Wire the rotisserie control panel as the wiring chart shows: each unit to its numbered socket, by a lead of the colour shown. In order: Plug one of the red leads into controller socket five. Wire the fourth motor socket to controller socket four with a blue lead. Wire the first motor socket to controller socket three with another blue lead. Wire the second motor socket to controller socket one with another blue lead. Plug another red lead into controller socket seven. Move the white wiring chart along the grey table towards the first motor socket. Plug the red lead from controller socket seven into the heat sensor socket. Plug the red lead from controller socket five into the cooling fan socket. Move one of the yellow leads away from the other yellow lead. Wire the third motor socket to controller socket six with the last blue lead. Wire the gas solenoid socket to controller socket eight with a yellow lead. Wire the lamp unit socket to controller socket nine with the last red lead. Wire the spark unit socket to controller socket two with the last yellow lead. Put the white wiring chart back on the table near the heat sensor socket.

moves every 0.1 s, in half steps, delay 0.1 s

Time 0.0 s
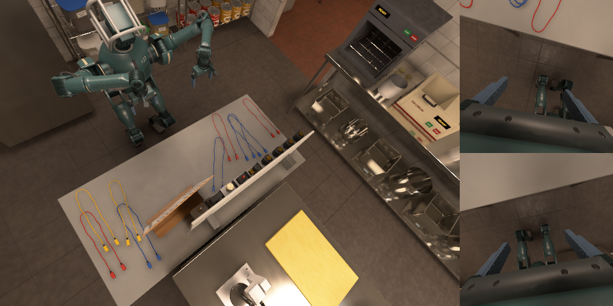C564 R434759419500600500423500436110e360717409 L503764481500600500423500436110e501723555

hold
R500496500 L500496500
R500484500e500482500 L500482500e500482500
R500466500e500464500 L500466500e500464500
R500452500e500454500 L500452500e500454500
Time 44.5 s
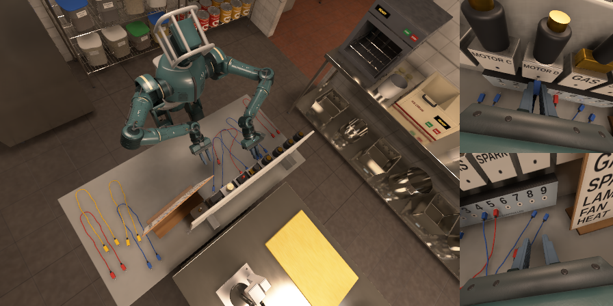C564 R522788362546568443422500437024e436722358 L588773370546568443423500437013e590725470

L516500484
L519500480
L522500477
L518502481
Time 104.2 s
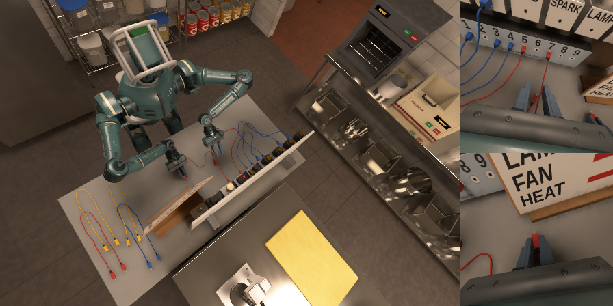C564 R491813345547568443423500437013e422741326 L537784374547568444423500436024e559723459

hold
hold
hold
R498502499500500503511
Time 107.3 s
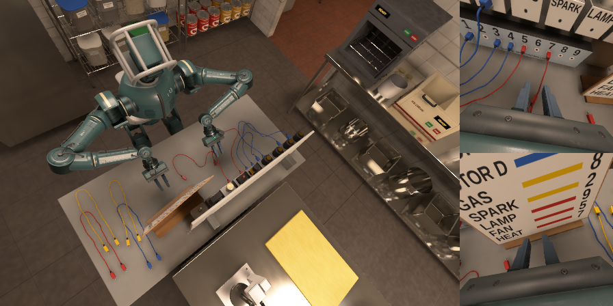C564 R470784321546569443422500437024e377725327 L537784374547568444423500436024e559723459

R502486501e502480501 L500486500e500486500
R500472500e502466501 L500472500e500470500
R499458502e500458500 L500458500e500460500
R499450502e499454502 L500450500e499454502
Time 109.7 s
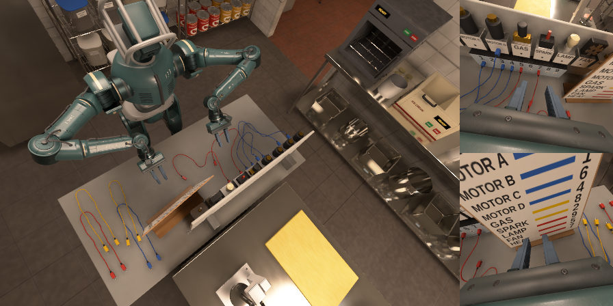C564 R468761324545569443422499437024e378696326 L539746373540570441417500444041e559689463

R476602529e503584487 L519426487511532509500
R474598528e501582493 L517426485509534508500
R477586525 L517428485508534509500
R484568520 L521432486508534509500
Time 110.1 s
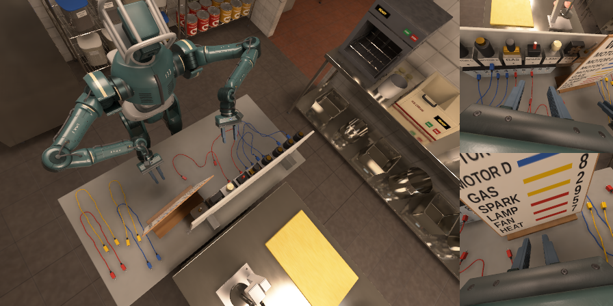C564 R463782330546569443422500437024e379712324 L542730370520576439406497466046e558685473

R491538511 L527440483508534509500
Re494512501 L531450481509534508500
L536462478509534508500
L540470476508534509500
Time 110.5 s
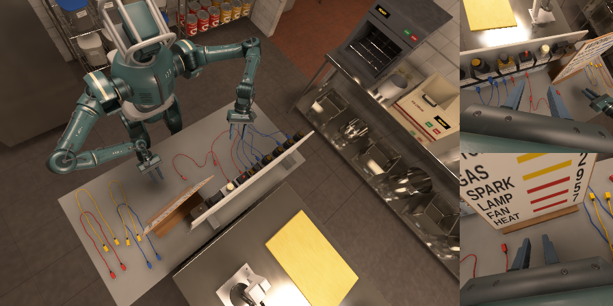C564 R461789332546568443422500437024e380719324 L548718366500581441401492489046e558685473

L548480472508534509500
L554486472509534508500
L556490469509534508500
L556492469509532508500
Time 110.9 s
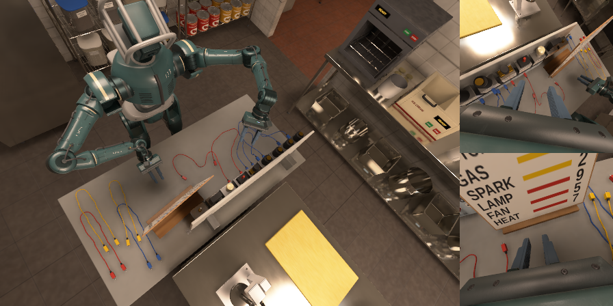C564 R461789332546568443422500437024e380719324 L558713361480584449402485514046e558688462

L550494474508528506500
L539496480505520504500
L523498490502510501500
hold
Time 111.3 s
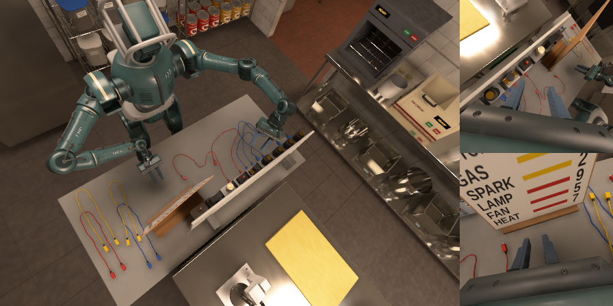C564 R461789332546568443422500437024e380719324 L568712355467585458407479531046e554689444

hold
hold
L500500500500500500500
hold
B500499497
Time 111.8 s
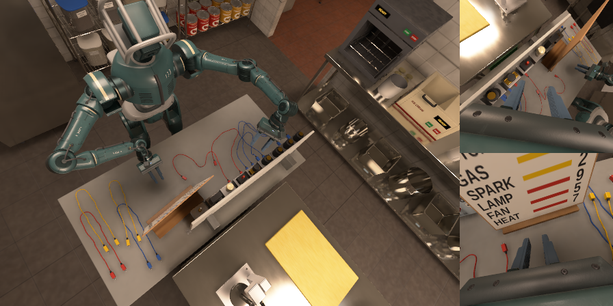C564 R461789332546568443422500437024e380719324 L568712355467585458407479531046e553689442

B501495486
B502489470
B503483455
B504479443
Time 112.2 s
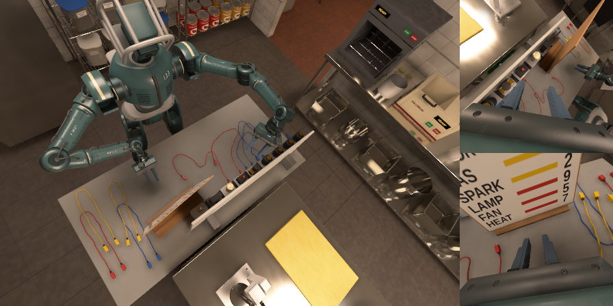C564 R449789327541568440418499443024e368719325 L558712342464584461410479539046e550689429

B504476434
B504474428
B504473427
B504474430
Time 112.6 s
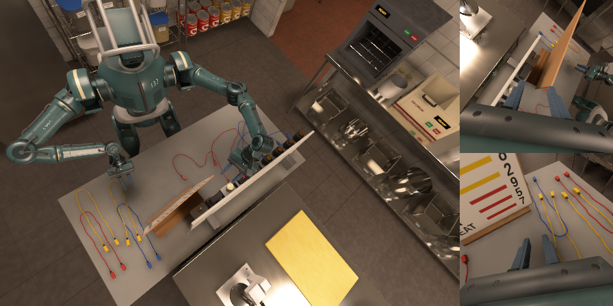C564 R417789318528568433408500461024e337719333 L526712311457585469420479556046e536689398

B504477437
B503481447
B502485460
B501491475
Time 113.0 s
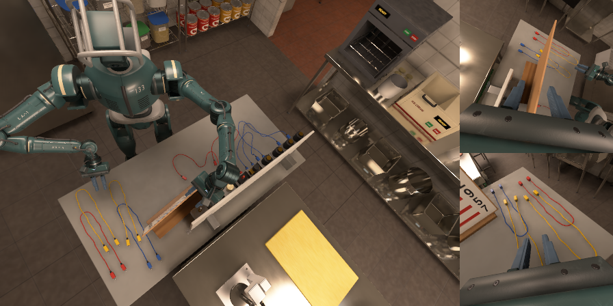C564 R393789316518569429403500476024e318719342 L500712292453585476429479567046e524689379

B501497490
hold
hold
hold
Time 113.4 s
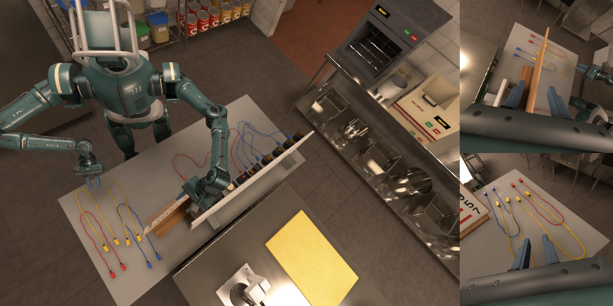C564 R388789316515568429402500478024e312719346 L495712290452585477431479569046e520689373

hold
L485522501
L477546501500498500500
L479558503
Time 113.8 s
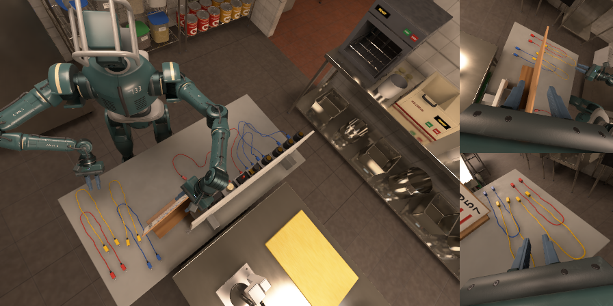C564 R388789316515568429402500478024e312719345 L492715290452585477431479570046e521690374

L484556507
L490554508
L492548507
L497530505
